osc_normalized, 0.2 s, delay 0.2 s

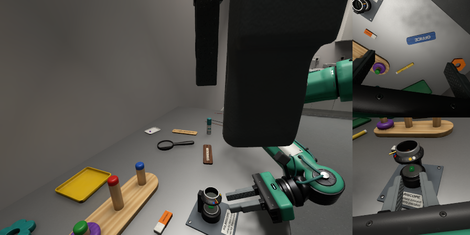R 481 -155 54, 95 -5 -31, -5 -100 1, 26. L 576 56 400, 0 0 -100, 0 100 0, 110. Base. Camera 599 165 416, 5 -94 -35, -100 -4 -5

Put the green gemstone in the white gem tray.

[0.093, -0.007, -0.018, 0.001, -0.010, -0.038, 0.53, 0.000, 0.000, 0.000, 0.000, 0.000, 0.000, -1.00, 0.000, 0.000, 0.000]
